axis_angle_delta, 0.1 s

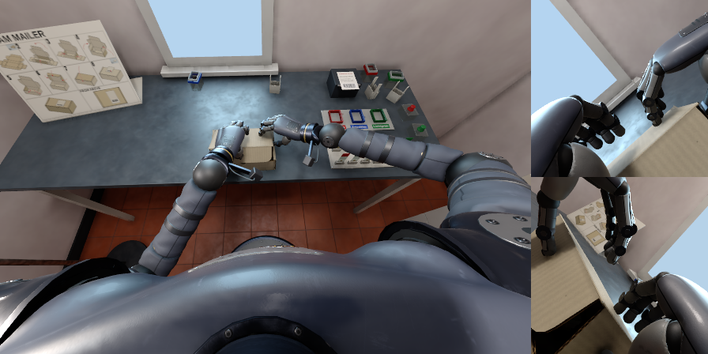R 511 -69 856, 29 43 -85, 47 71 52, 41, tips 16 24 123, 21 81 125, 4 79 125, -13 74 122, -28 76 109. L 473 24 896, 44 -15 -88, -84 28 -47, 61, tips 15 -6 124, 21 -83 125, 4 -83 125, -13 -83 122, -27 -85 109. Base. Camera 107 -7 1397, 43 -5 -90, -12 -99 0

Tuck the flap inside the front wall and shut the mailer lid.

right position: 0.0 0.1 -1.2; rotation: -0.56 0.80 0.22 0.6; gripper: 5.1; thumb: -0.1 -1.2 0.2; index: 0.0 -0.4 0.0; middle: 0.0 0.1 0.0; ring: 0.0 0.0 0.0; little: 0.0 0.0 0.0
left position: 1.1 0.0 -0.2; rotation: -0.26 -0.97 0.01 0.2; gripper: 4.6; thumb: -0.1 -0.7 0.0; index: 0.0 0.0 0.0; middle: 0.0 0.1 0.0; ring: 0.0 0.0 0.0; little: 0.0 0.0 0.0
base: 0.0 0.0 0.0
